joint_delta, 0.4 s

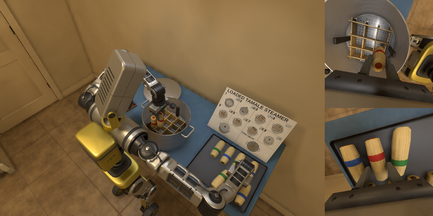R joints 101 92 -121 88 -90 69 -5, 325 -560 47, 0 0 -100, -2 100 0, 47. L joints 112 7 -94 110 108 -81 11, 299 -50 231, 3 -2 -100, -100 -1 -3, 35. Torso joints 472. Base. Camera -181 -513 1109, 47 43 -77, 66 -75 -2

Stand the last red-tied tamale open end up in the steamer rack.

R483486482487511465498495 L453484431518426562526496 B500500500
